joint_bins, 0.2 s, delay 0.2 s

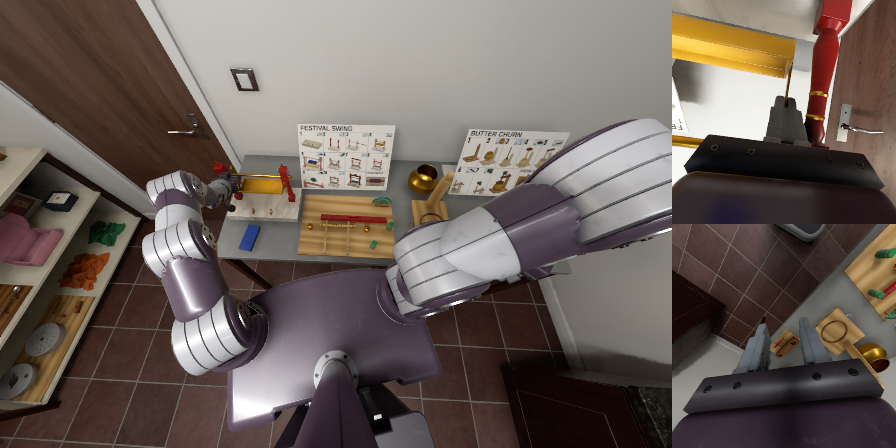R joints 87 -11 41 113 0 37 -32, 78 -456 345, 0 1 -100, 82 57 1, 40. L joints 16 73 15 63 -51 -34 27, 696 268 162, 80 -23 -55, 27 96 0, 3. Torso joints 906. Base. Camera 5 -14 922, 45 -10 -89, -21 -98 0

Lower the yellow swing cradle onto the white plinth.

128 128 128 128 128 128 128 110 131 123 134 134 131 121 121 0 128 128 128 128
